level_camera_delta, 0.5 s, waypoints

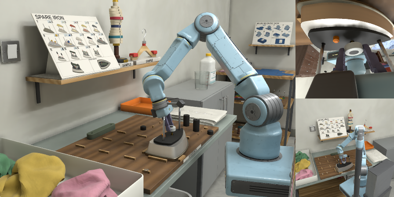R 86 396 1217, 33 94 -12, 32 1 95, 41. Base. Camera 513, 0 22 98, 100 0 0

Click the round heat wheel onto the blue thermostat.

R507507498500500500491
